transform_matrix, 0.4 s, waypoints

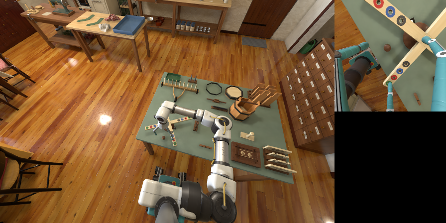R 433 120 927, 0 0 -100, 51 -86 0, 158, tips 0 -68 200, 82 47 200, -82 47 200. Base. Camera 58 10 1906, 50 11 -86, 20 -98 0
matrix: 0.858 0.513 0.001 0.433 0.513 -0.858 -0.001 0.120 0.001 0.002 -1.000 0.927; gripper: 0.158; thumb: 0.000 -0.068 0.200; index: 0.082 0.047 0.200; middle: -0.082 0.047 0.200
base: 0.000 0.000 0.000

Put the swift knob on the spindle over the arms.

matrix: 0.855 0.519 -0.004 0.422 0.519 -0.855 0.000 0.122 -0.004 -0.002 -1.000 0.896; gripper: 0.150; index: 0.076 0.044 0.200; middle: -0.076 0.044 0.199
base: 0.000 0.001 0.000
